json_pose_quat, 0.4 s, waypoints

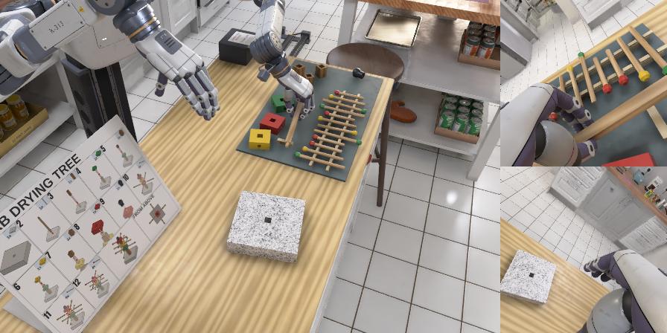R 679 -205 387, 0 0 -100, 95 31 0, 96, tips 15 -12 123, 21 106 124, 4 106 125, -13 107 122, -28 104 102. L 611 251 56, 2 -2 -100, -89 -46 -1, 10, tips 15 -35 124, 24 -60 125, 6 -60 125, -10 -40 63, -21 -39 57. Base. Camera 1229 -622 882, -48 52 -70, 73 68 1
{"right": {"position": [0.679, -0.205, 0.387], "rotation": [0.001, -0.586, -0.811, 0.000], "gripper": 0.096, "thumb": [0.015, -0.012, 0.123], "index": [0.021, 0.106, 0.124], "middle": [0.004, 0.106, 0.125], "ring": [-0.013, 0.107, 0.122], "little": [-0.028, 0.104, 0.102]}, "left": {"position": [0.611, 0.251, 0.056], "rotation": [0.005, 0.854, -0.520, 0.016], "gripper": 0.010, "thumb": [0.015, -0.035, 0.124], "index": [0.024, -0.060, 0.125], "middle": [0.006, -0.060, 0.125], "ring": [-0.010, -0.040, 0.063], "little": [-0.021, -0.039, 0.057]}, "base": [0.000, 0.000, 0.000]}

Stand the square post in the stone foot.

{"right": {"position": [0.679, -0.206, 0.387]}, "left": {"position": [0.642, 0.195, 0.096], "rotation": [0.065, 0.848, -0.511, 0.124], "gripper": 0.000, "thumb": [0.019, -0.064, 0.111], "index": [0.021, -0.044, 0.119], "middle": [0.005, -0.046, 0.118], "ring": [-0.010, -0.040, 0.059], "little": [-0.021, -0.039, 0.054]}}
